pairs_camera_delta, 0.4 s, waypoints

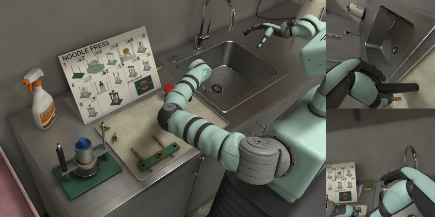R 358 -280 1234, -80 56 20, -34 -71 62, 81, tips 13 -10 103, 18 89 104, 3 90 105. L 136 -107 1378, -40 46 80, -59 54 -60, 29, tips 13 -19 104, 18 -60 106, 4 -61 105. Base. Camera 996, 8 -70 -71

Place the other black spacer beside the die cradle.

R: position x=+0 y=+0 z=+0 | L: position x=+0 y=+0 z=+1 rotation rx=+0.1 ry=+0.0 rz=+0.0 grip=-6 thumb thumb_x=+0 thumb_y=-3 thumb_z=+0 index index_x=+0 index_y=+4 index_z=-1 middle middle_x=+0 middle_y=+5 middle_z=+0 | base forward=+0 left=+0 turn_left=+0.0
